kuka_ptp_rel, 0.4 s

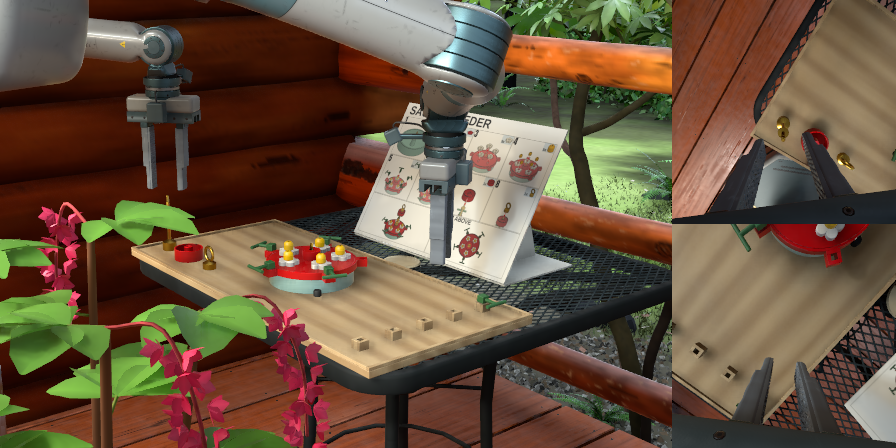R joints 54 56 -75 88 -110 74 -67, 583 -434 820, 0 0 -100, 99 17 0, 29. L joints 65 31 -86 100 -112 85 87, 571 131 876, 0 0 -100, 31 -95 0, 49. Torso joints 819. Camera -816 -1031 1292, 84 48 -27, 50 -87 0

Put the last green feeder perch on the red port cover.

R: PTP_REL {A1 -3.30, A2 3.15, A3 2.44, A4 -4.65, A5 1.67, A6 -2.83, A7 14.40}
L: PTP_REL {A1 -0.01, A2 0.02, A3 0.01, A4 -0.07, A5 0.02, A6 -0.04, A7 -0.08}
